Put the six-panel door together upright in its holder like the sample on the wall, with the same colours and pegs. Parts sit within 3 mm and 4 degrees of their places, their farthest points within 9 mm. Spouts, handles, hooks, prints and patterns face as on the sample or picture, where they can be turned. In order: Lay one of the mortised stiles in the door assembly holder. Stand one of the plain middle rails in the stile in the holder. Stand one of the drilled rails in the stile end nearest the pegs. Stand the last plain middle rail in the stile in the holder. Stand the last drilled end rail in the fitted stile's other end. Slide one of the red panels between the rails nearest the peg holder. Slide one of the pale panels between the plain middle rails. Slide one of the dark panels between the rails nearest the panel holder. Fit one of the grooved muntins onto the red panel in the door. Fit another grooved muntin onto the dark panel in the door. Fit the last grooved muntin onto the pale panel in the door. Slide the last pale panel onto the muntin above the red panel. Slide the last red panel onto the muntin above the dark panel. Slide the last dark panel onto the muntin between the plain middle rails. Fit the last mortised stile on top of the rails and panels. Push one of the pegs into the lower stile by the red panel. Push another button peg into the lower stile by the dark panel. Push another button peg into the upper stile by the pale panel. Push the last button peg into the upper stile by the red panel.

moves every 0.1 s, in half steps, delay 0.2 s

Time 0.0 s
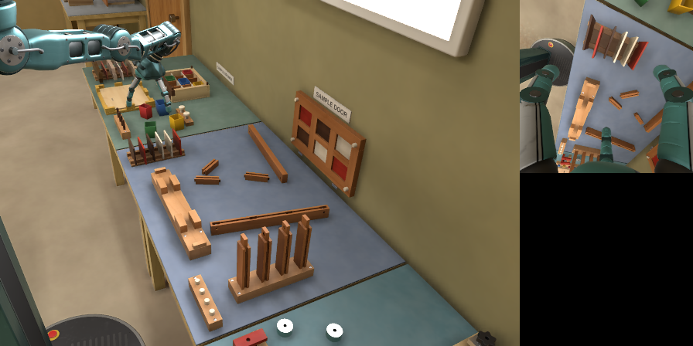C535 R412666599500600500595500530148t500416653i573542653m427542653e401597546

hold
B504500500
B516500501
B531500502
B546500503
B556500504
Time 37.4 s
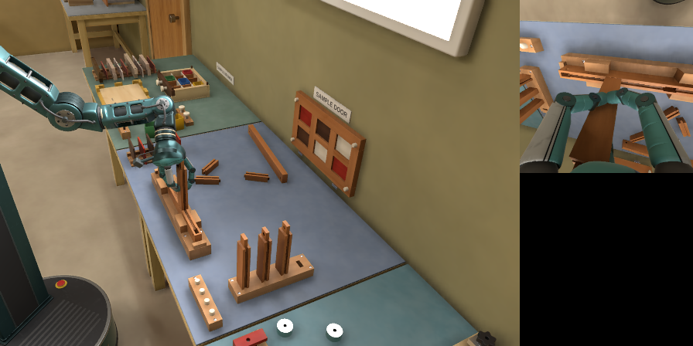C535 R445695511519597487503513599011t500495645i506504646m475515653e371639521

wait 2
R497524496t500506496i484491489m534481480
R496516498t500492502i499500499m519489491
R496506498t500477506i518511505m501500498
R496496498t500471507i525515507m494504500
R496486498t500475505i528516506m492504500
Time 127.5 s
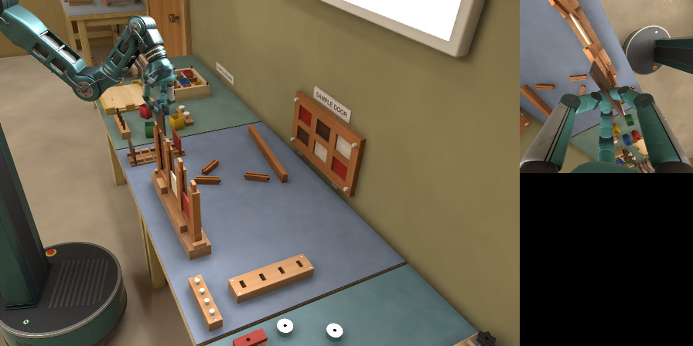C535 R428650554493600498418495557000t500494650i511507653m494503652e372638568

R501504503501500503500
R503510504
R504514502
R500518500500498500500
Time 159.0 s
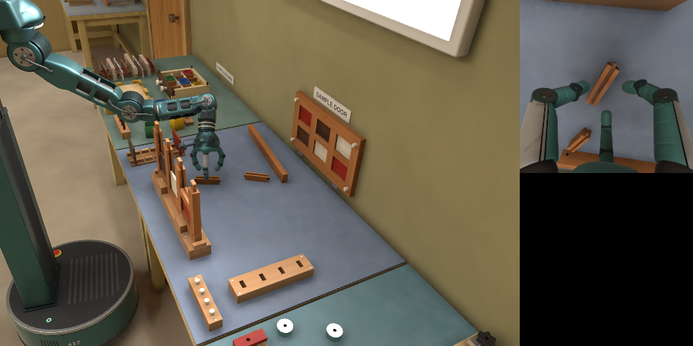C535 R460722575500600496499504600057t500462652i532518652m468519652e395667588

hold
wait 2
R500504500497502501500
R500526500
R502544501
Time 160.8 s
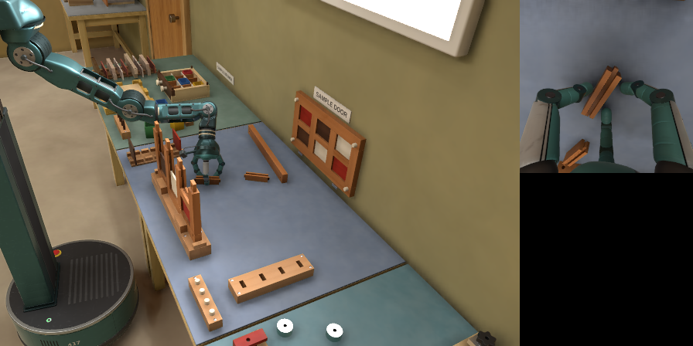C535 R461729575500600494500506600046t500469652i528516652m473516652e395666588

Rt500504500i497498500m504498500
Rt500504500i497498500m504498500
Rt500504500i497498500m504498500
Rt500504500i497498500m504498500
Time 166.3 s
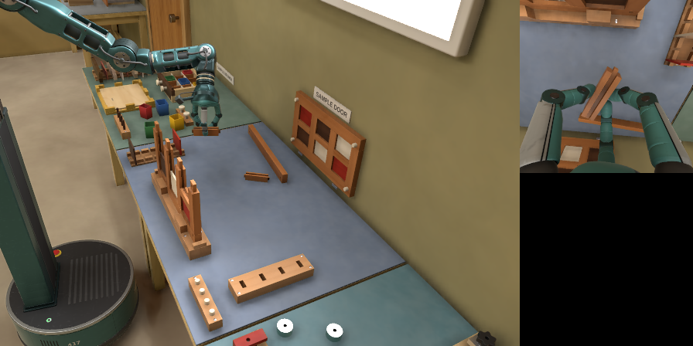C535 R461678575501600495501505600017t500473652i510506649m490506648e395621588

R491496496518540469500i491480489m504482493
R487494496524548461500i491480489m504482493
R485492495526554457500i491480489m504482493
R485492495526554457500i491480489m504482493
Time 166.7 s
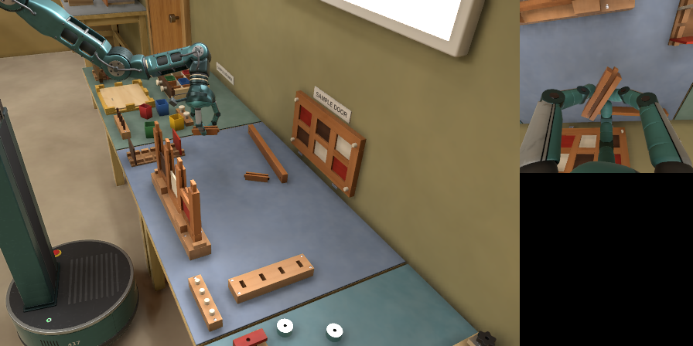C535 R460677575516599502520495598017t500473652i510506649m490506648e389629585

R485492495526554457500i491480489m504482493
R485492495528556458500i491480489m504482493
R485490495529558461500i491480489m504482493
R484490492528558462500i491480489m504482493
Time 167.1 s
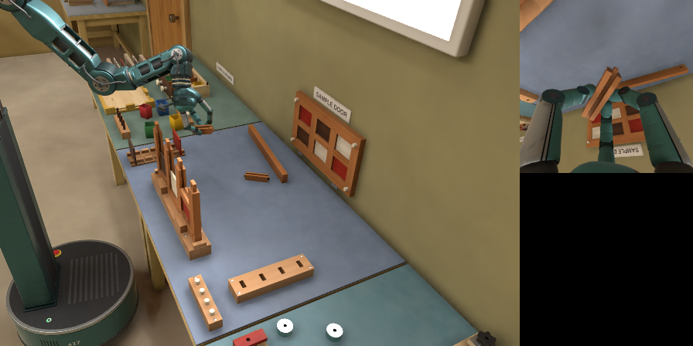C535 R458676574548588507549467581017t500473652i510506649m490506648e377641582

R480488490529558465500i491480489m504482493
R480488490530558466500i491480489m504482493
R480486490531560469500i491480489m504482493
R480486490533562470500i491480489m504482493
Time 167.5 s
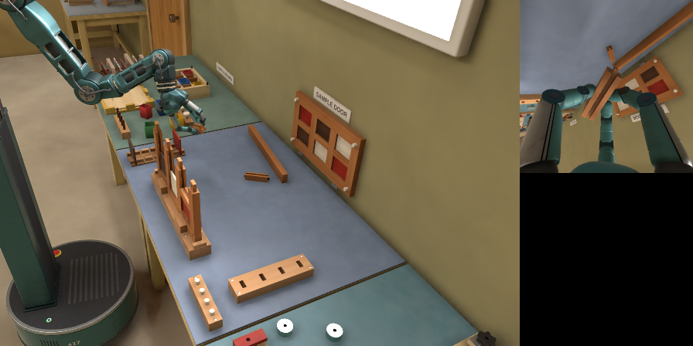C535 R455673572571571498563439548017t500473652i510506649m490506648e365648581

R479484487534562472500i491480489m504482493
R479486485535562475500i491480489m504482493
R479484483538560479500i491480489m504482493
R480484481538560481500i491480489m504482493
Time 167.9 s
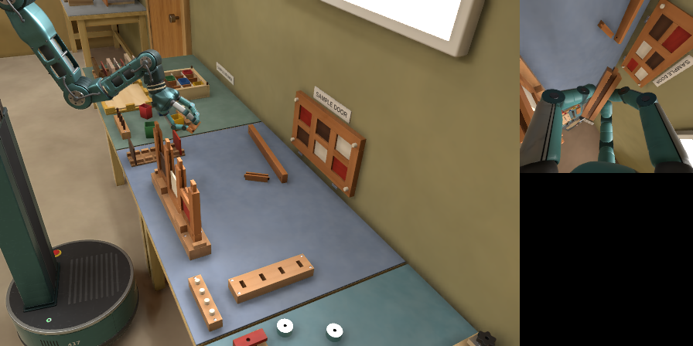C535 R451670570580557479559419504017t500473652i510506649m490506648e356652581

R479484479539560484500i491480489m504482493
R478484478541562485500i491480489m504482493
R478482478542562488500i491480489m504482493
R479482479543560490500i491480489m504482493
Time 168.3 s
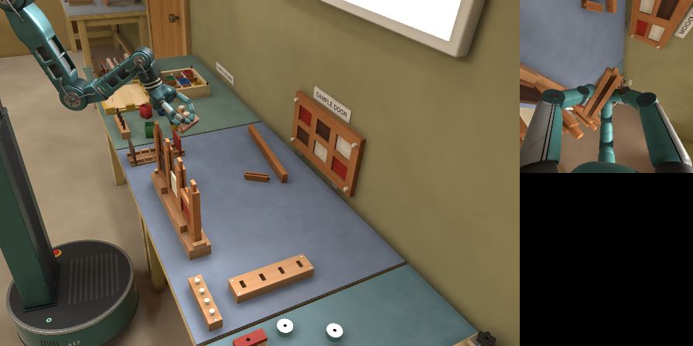C535 R447666565574554460539417460017t500473652i510506649m490506648e354653580

R480480477542560492500i491480489m504482493
R481482475543560495500i491480489m504482493
R480482477545560496500i491480489m504482493
R480482477547560496500i491480489m504482493
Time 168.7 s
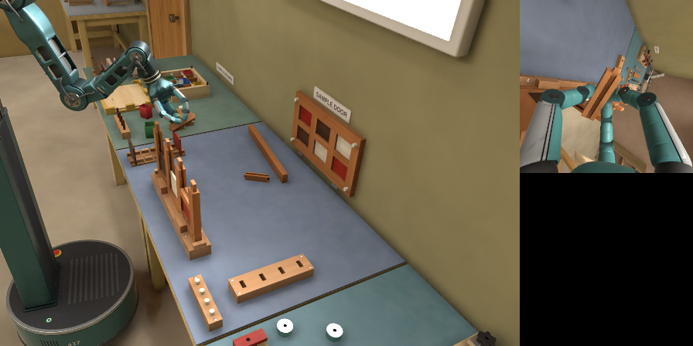C535 R442663561559563448508432427017t500473652i510506649m490506648e355653579

R478482478546560498500i491480489m504482493
R479480479547560501500i491480489m504482493
R478484482548558502500i491480489m504482493
R475488483548558502500i491480489m504482493
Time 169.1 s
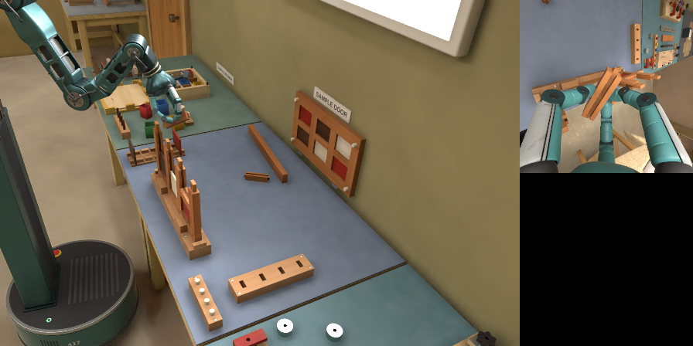C535 R437660556538578450472459413017t500473652i510506649m490506648e360650576

R474492485547558504500i491480489m504482493
R474494485549556505500i491480489m504482493
R472500488548554506500i491480489m504482493
R474506489546552507500i491480489m504482493
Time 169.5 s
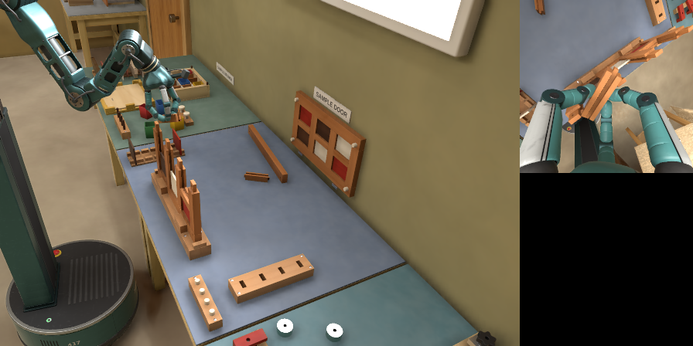C535 R432657553520593468437487423017t500473652i510506649m490506648e364648570

R477516493539544506500i491480489m504482493
R482522496531534504500i491480489m504482493
R489524499519520503500i491480489m503482493
R496520500i491480489m503482493
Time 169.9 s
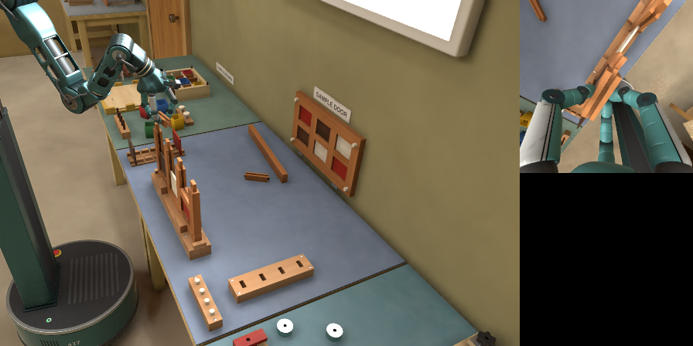C535 R426659552509599494414505449017t500473652i510506649m490506648e362648564

R500514500i491480489m504482493
R500510500i491480489m504482493
Ri491480489m504482493
R500502500i491480489m503482493
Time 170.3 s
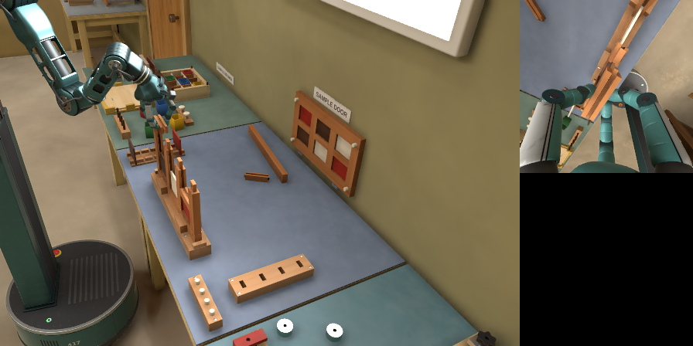C535 R425663552508600502410508457017t500473652i510506649m490506648e359649564

Ri491480489m503482493
Ri491480489m503482493
Ri491480489m504482493
R501504503499500502500i491480489m504482493
R501508503498498504500i491480489m503482493
R501512503498498504500i491480489m503482493
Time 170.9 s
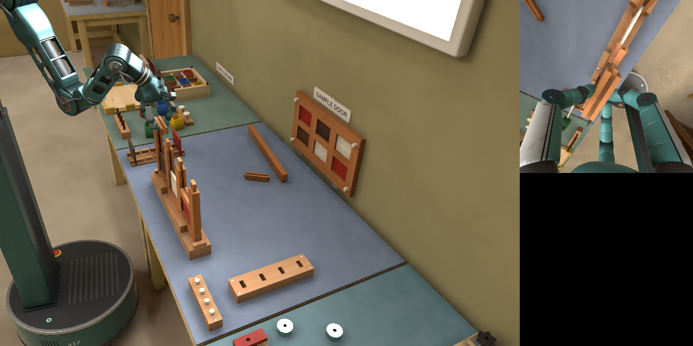C535 R425664552508600501410508457017t500473652i510506649m490506648e359650564

R502516501i491480489m503482493
R500522500i491480489m503482493
R498526499i491480489m503482493
R501528498500502500500i491480489m503482493
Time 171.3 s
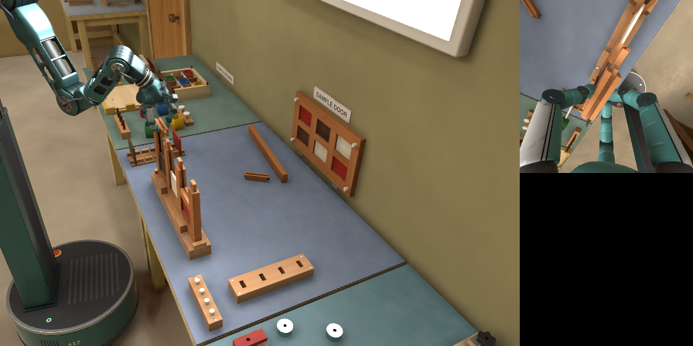C535 R425666552506600501410506456017t500473652i510506649m490506648e358650565

R501532498i491480489m503482493
R500542500i491480489m503482494
R499550502i491480489m503482494
R499560502i491480489m503482494
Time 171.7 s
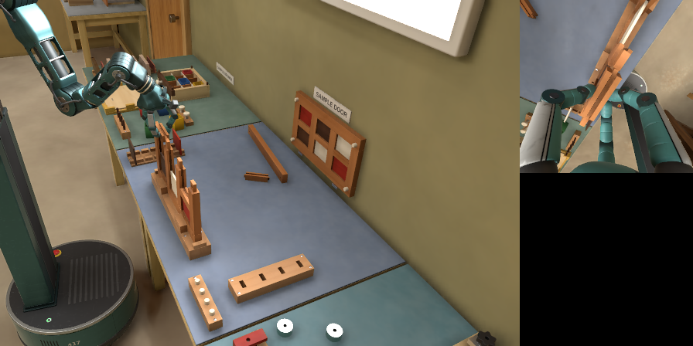C535 R425671552506600501410506457017t500473651i510506649m489506648e356651566

R497568501i491480489m503482494
R497572501i491480489m503482493
R499572502i491480489m503482493
R499564502i491480489m503482493
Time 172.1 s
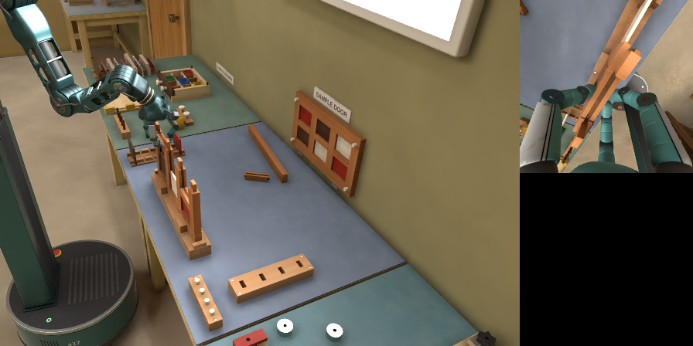C535 R425681551506600501410506457017t500473651i510506649m489506648e352653568

R499552502i491480489m503482494
R499540502i491480489m503482494
R499534502i491480489m503482494
R499524502i491480489m503482494
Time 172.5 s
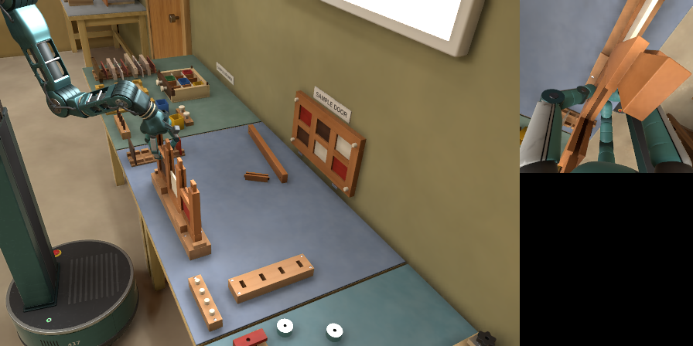C535 R425692551506600501410506457017t500473651i510506649m489506648e348654570

Ri491480490m504482494
Ri491480490m503482494
Ri491480490m503482494
Ri491480490m503482494
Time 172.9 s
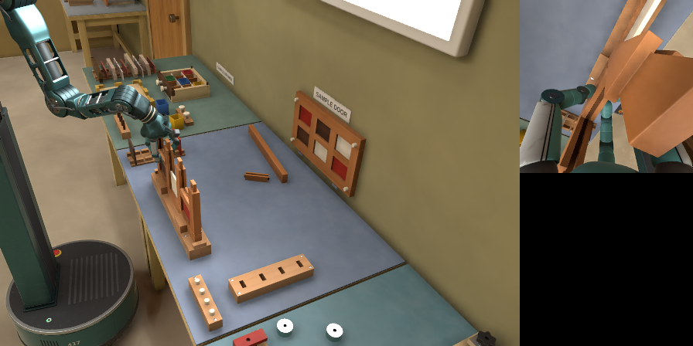C535 R425695552507600500410507457017t500474651i510506649m489506648e347654570

Ri491480490m503482494
Rt500529485i492483491m503485495
R497514501t500513495i496494497m502495498
R497508501t500499500i501500500m499500500
R499502502t500499500
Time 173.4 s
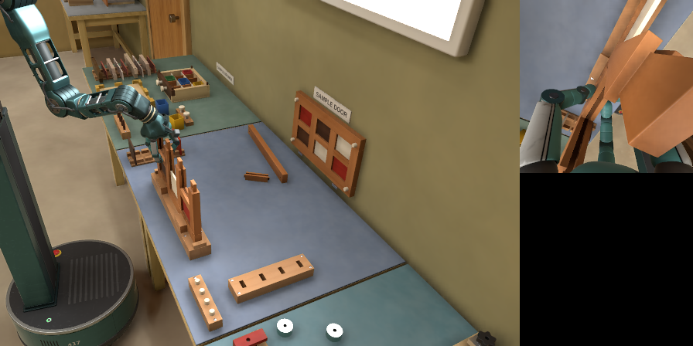C535 R425695552507600500410507457017t500473651i510506649m489506648e347654570

R500496500t500499500i502501500m498501500
R500486500t500499499i502501500m497502500
R500476500t500497500i505503501m494503501
R499458502t500489500i519511502m482510503
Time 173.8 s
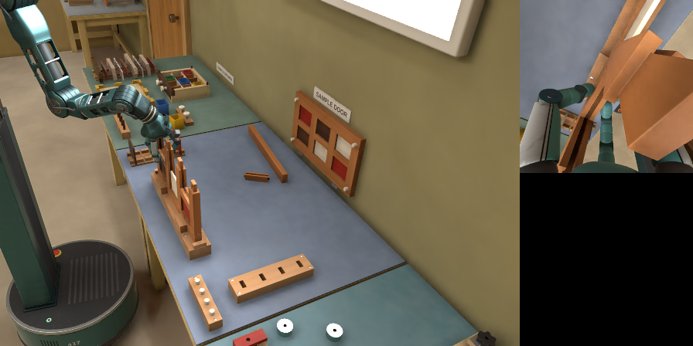C535 R425694551506600501410505457021t500470652i511506649m488507648e348655570

R500442500t500488501i520512503m482510504
R499424502t500493501i516509503
R497412505499496502500t500499501
R487410525497488501500t500503500m497502501
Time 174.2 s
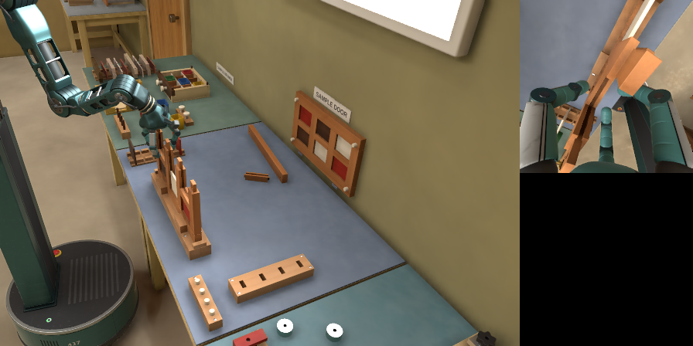C535 R425685552506600500410506457052t500460652i528516651m473516651e350654569

R476418548498480499500t500503500
R469436576496474498500
R466454595496468498500
R466472608496464498500
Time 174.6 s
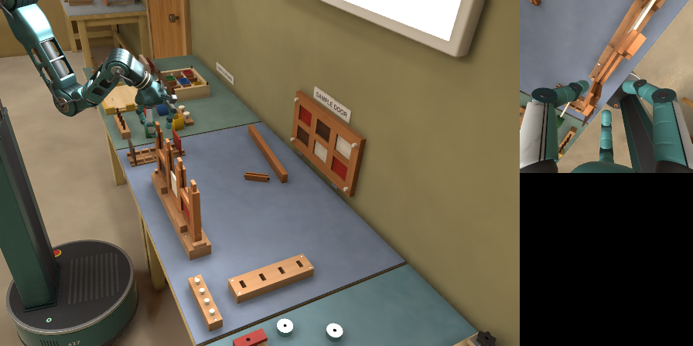C535 R422667558507600499415506448058t500462652i532518653m468518653e355652568

R468484614496462498500
R470496614498462499500
R470502613500462500500
R472506614502462501500
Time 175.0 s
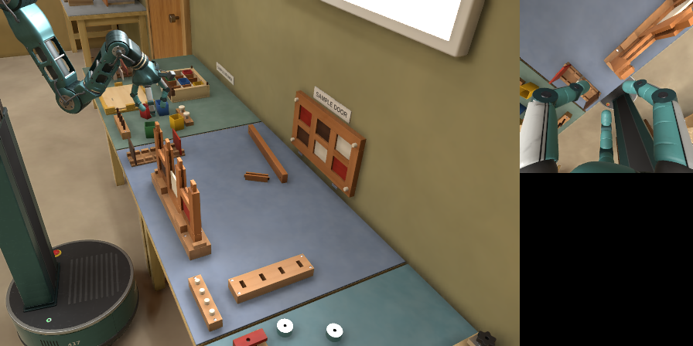C535 R415662580509600498430505428057t500462652i532518653m468518653e354653575

R470508613502462501500
R470510613502462501500
R472510614502462501500
R472510614503462504500
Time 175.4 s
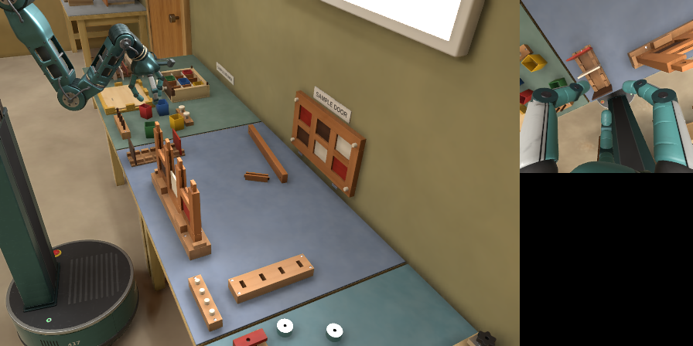C535 R409663603509600500452504412057t500462652i532518653m468518653e351654582

R470508613503462504500
R470508613503462504500
R470508613501464503500
R469508612501464503500
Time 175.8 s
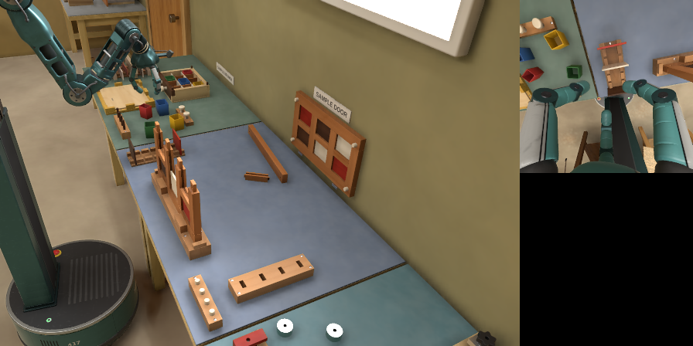C535 R404665627507600502477504403057t500462652i532518653m468518653e351653589

R467508611500464504500
R467506611502464505500
R467504611502464505500
R470504601501468503500
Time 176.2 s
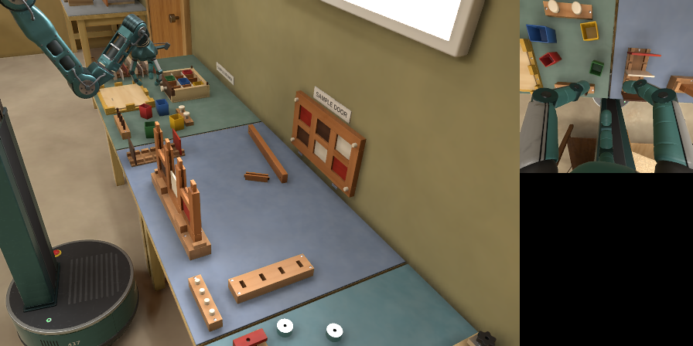C535 R397666650504600503503503400057t500462652i532518653m468518653e353651599

R474504588501472503500
R479502563501480503500
R486500542502488501500
R493500519502494501500
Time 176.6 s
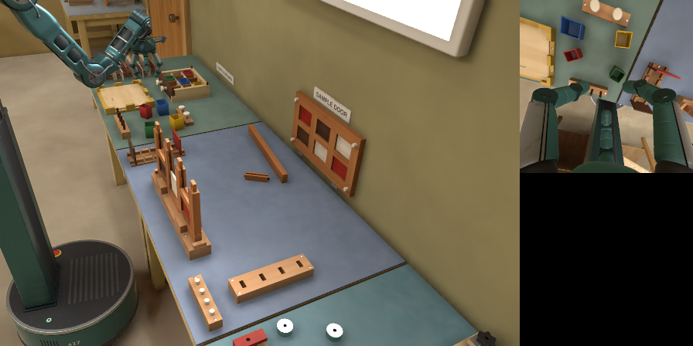C535 R391667670500600503525503403057t500462652i532518653m468518653e356646610

R499500506
hold
R501500498500500500500
hold
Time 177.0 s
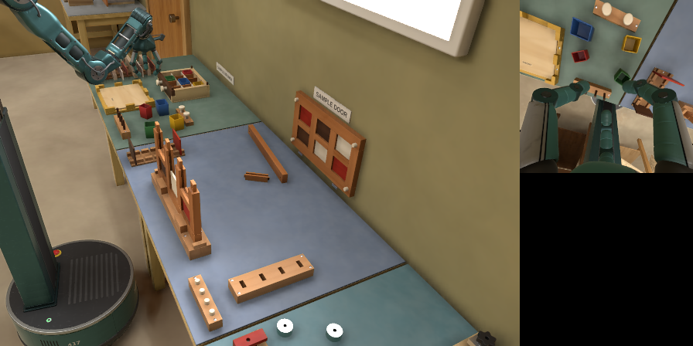C535 R390668674499600504529504404057t500462652i532518653m468518653e357644614

B493500500
B480500500
B463500500
B450500501
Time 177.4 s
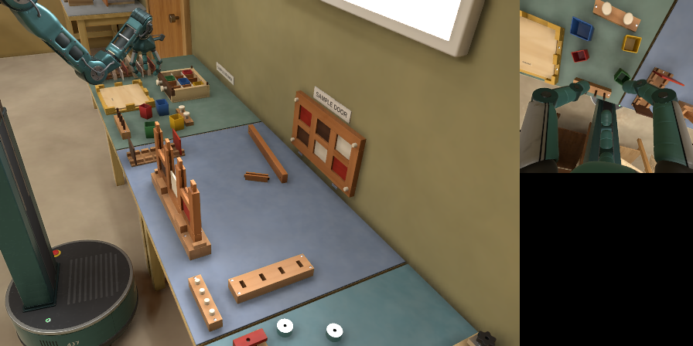C535 R389668674499600503529504404057t500462652i532518653m468518653e356644614

B443500501
B444500501
B451500500
B464500500
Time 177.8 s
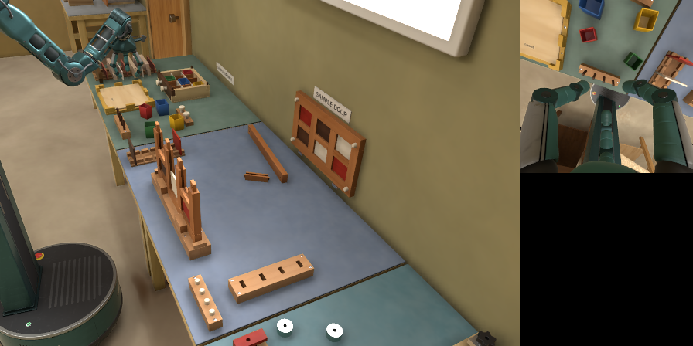C535 R368667667500600504529504404057t500462652i532518653m468518653e339644608

B481500500
B496500496
B502500486
B502500471
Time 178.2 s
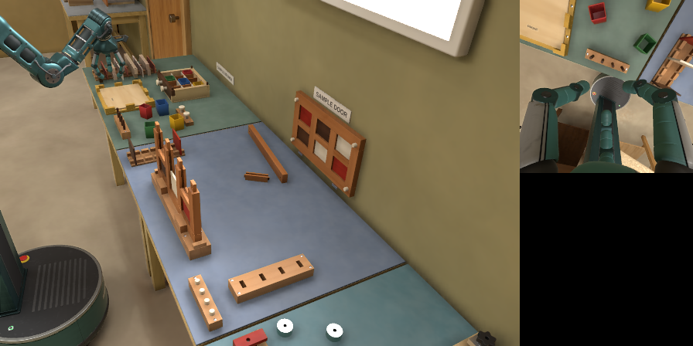C535 R356667663500600504529504404057t500462652i532518653m468518653e323645604

B500500457
B499500445
R496496496 B499500435
R500498496 B500500428
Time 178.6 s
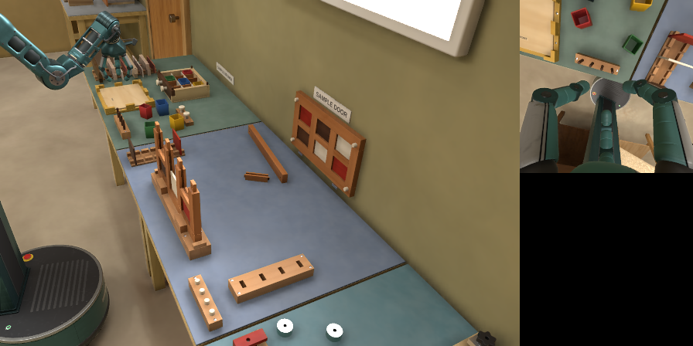C535 R366668656500600503520503402057t500462652i532518653m468518653e327645600

R505502498 B500500423
B500500420
B500500419
B500500422
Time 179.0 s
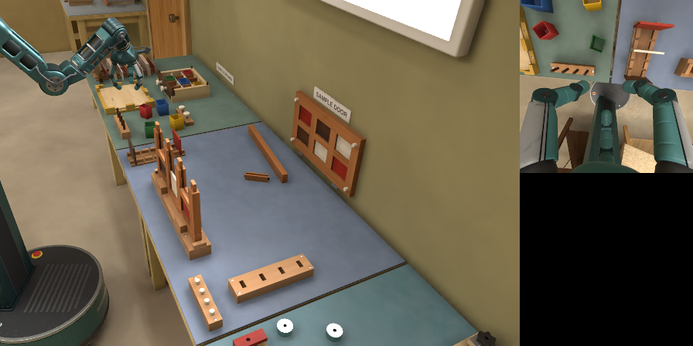C535 R383668635501600503500503400057t500462652i532518653m468518653e333644589

B500500427
B500500435
B500500444
R501500503 B500500455
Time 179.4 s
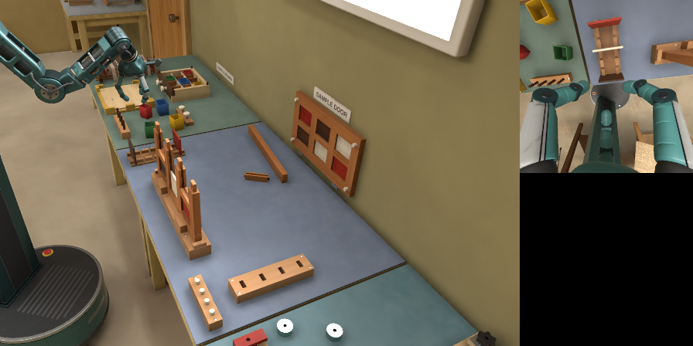C535 R395667609501600503478504403057t500462652i532518653m468518653e337644575

B500500468
R498500504 B500500482
B502500494
R498500504 B507500500
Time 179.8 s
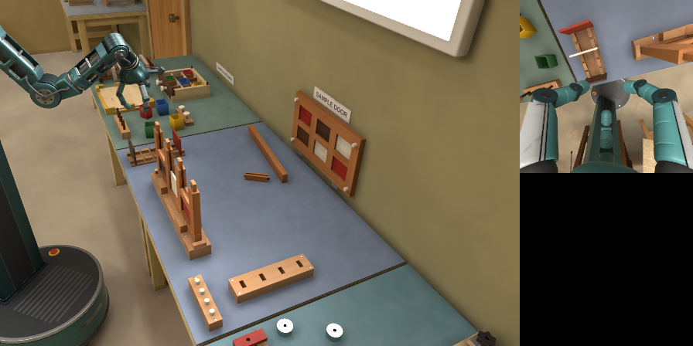C535 R400668594502600503466504406057t500462652i532518653m468518653e338644566

B516500501
B526500501
B536500500
B544500500
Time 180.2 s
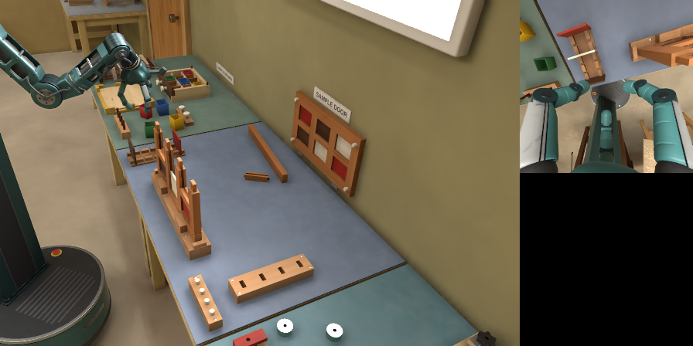C535 R403667593502600503466504406057t500462652i532518653m468518653e340645565

B551500500
B558500500
B563500500
B568500500
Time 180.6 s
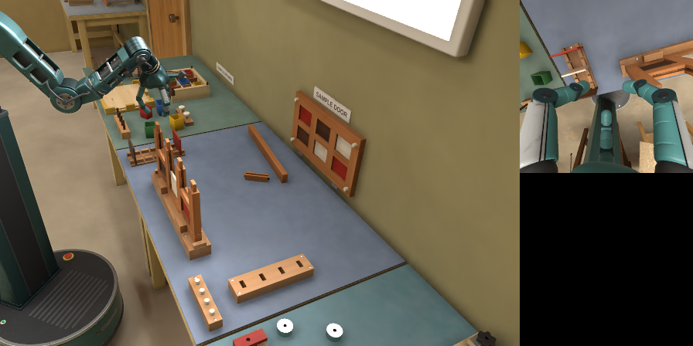C535 R421668587502600503466504406057t500462652i532518653m468518653e356645559

B571500500
B573500499
B573500499
B574500499
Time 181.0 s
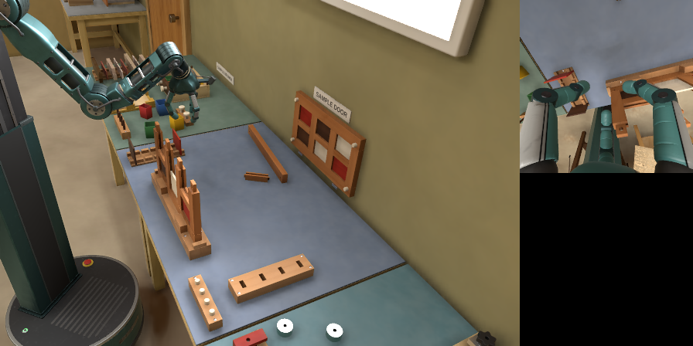C535 R448668578502600503466504406057t500462652i532518653m468518653e382645550

B572500500
B569500500
B565500500
B560500500
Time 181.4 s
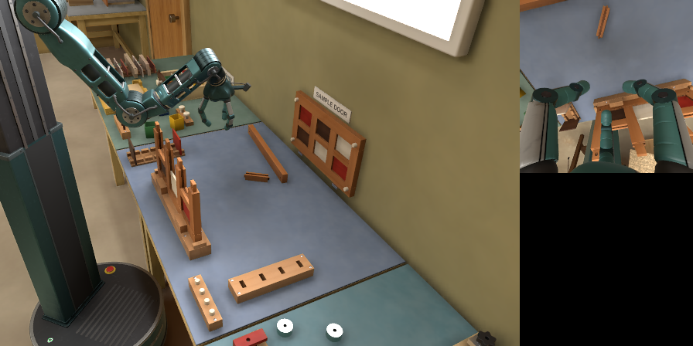C535 R477668567502600503466504406057t500462652i532518653m468518653e410645540

B554500500
B546500500
B538500500
B530500500
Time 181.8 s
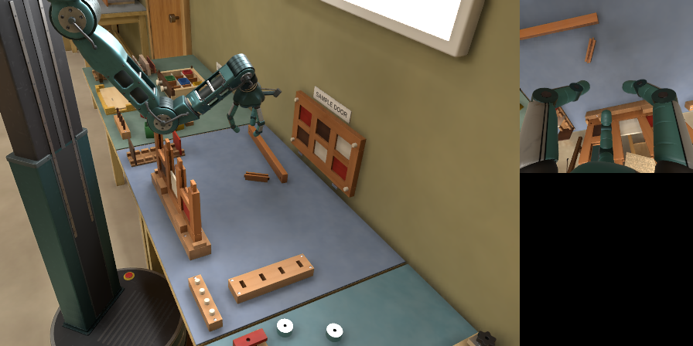C535 R500668559501600503466504406057t500462652i532518653m468518653e434644532

B521500500
B511500500
hold
hold
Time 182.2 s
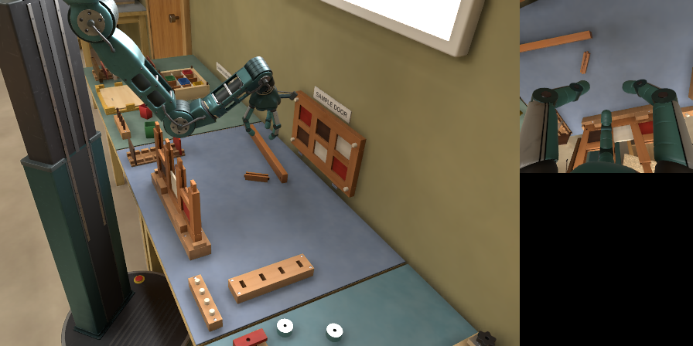C535 R510668555501600503466504406057t500462652i532518653m468518653e447644527

hold
hold
hold
hold
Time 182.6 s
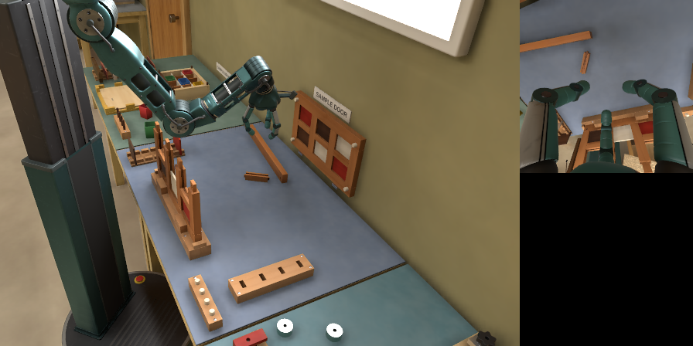C535 R509667556502600503466504406057t500462652i532518653m468518653e447644527

R500512504500498500500
R496526512500496500500
R495548524502494501500
R495568533502490501500
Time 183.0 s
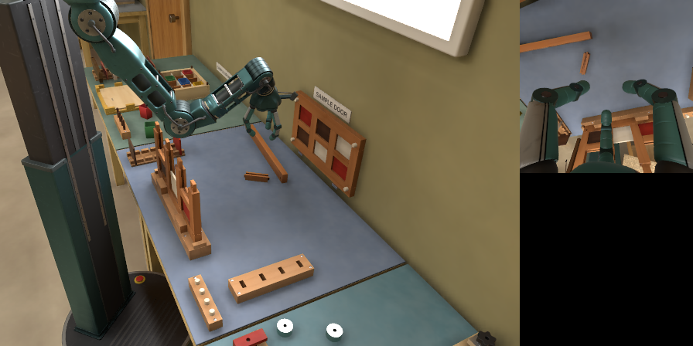C535 R510669556501600503467503406057t500462652i532518653m468518653e447645527

R495590542502488501500
R495604547502486501500
R493610550503486499500
R491610549503486499500
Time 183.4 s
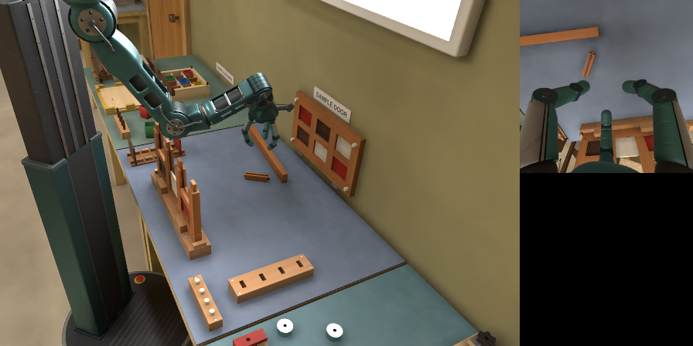C535 R509684563500600504473504404057t500462652i532518653m468518653e443647529

R490610547501488498500
R493604541501488498500
R496590531501492498500
R499568520502496496500
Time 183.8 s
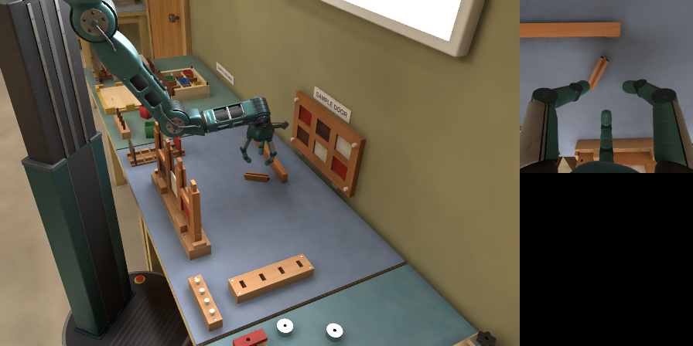C535 R507707573500600505482504402057t500462652i532518653m468518653e442647532

R498544508
R499524502
R500510500
R500504500
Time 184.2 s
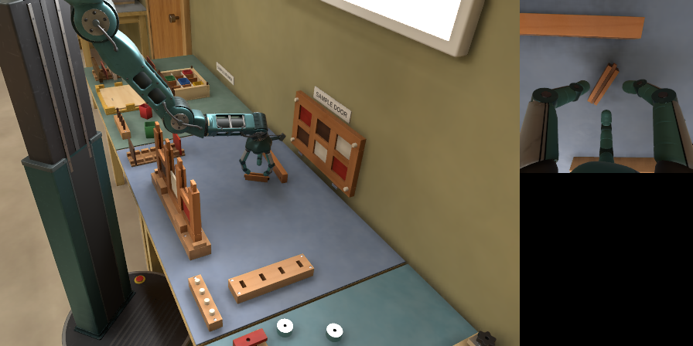C535 R507720577501600505485505401057t500462652i532518653m468518653e444645534

R500504500
R500502500
hold
hold
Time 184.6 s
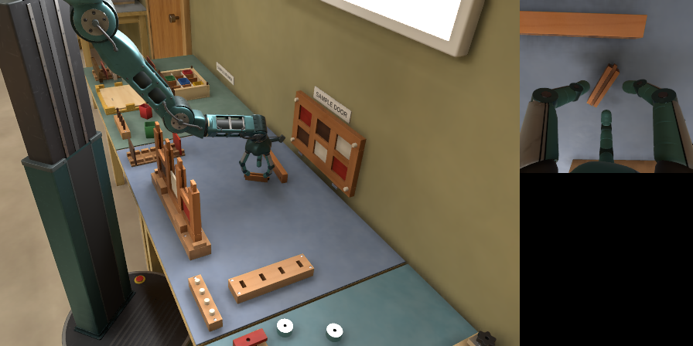C535 R507721577501600505485505401057t500462652i532518653m468518653e444645534

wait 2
R496518498
R496534496
R496542496
R498534499
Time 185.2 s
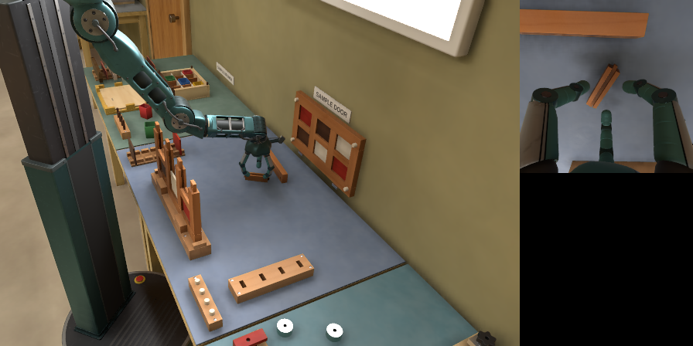C535 R506723577501600505485505401057t500462652i532518653m468518653e445645535

R498522499
hold
hold
hold
